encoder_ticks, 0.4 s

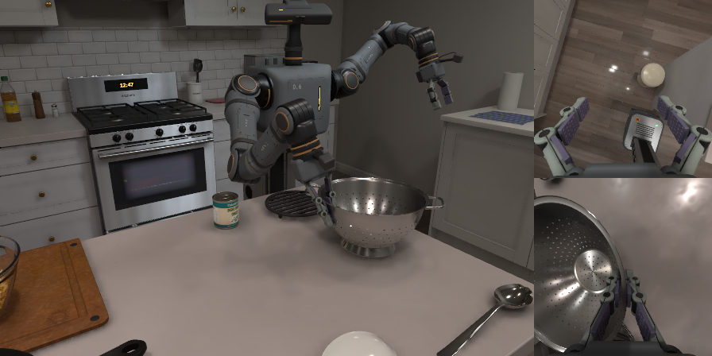R joints 46 23 84 34 -110 -161, 633 -313 95, 34 19 -92, -22 -94 -28, 6. L joints 19 125 130 108 -70 -126, 424 344 239, 40 15 -91, 30 -95 -2, 106. Torso joints 681. Camera 1221 -841 465, -80 50 -34, 53 85 -1
2570,2307,3002,2429,800,217,6,2262,3468,3523,3275,1257,612,106,681

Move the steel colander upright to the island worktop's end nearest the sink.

2568,2314,3002,2443,804,220,0,2264,3465,3524,3273,1254,613,106,681
